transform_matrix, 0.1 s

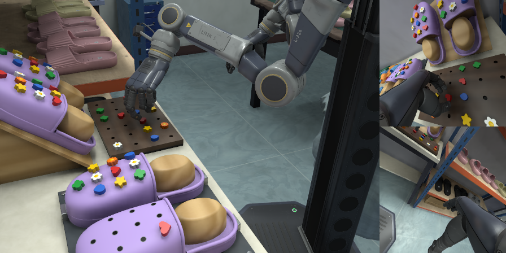R 139 -288 12, 0 0 -100, 100 0 0, 96, tips 15 -12 123, 21 106 124, 4 106 125, -13 107 122, -28 104 102. L 491 57 51, 0 -1 -100, -69 -72 0, 27, tips 15 -26 125, 24 -67 126, 6 -67 125, -10 -40 66, -21 -39 59. Base. Camera 456 934 523, -8 -86 -51, -100 9 1
right matrix: 0.001 1.000 0.003 0.139 1.000 -0.001 0.002 -0.288 0.002 0.003 -1.000 0.012; gripper: 0.096; thumb: 0.015 -0.012 0.123; index: 0.021 0.106 0.124; middle: 0.004 0.106 0.125; ring: -0.013 0.107 0.122; little: -0.028 0.104 0.102
left matrix: 0.724 -0.689 0.001 0.491 -0.689 -0.724 -0.006 0.057 0.005 0.004 -1.000 0.051; gripper: 0.027; thumb: 0.015 -0.026 0.125; index: 0.024 -0.067 0.126; middle: 0.006 -0.067 0.125; ring: -0.010 -0.040 0.066; little: -0.021 -0.039 0.059
base: 0.000 0.000 0.000

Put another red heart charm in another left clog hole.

right matrix: 0.001 1.000 0.002 0.139 1.000 -0.001 0.000 -0.288 0.000 0.002 -1.000 0.012
left matrix: 0.724 -0.690 0.001 0.490 -0.690 -0.724 -0.006 0.057 0.005 0.004 -1.000 0.044; gripper: 0.026; little: -0.022 -0.039 0.059
